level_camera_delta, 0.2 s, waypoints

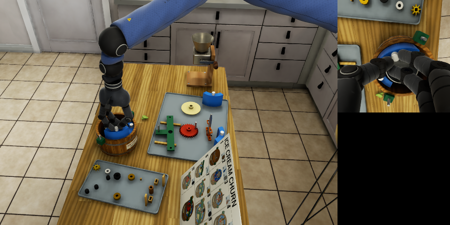R -187 794 804, -3 100 -4, -98 -2 21, 0, tips 0 -11 175, 15 16 178, -15 0 174. Base. Camera 947, 1 67 74, 100 -1 0

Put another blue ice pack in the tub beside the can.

R500516499500500500500t500506497i500487495m500501501 B500500500
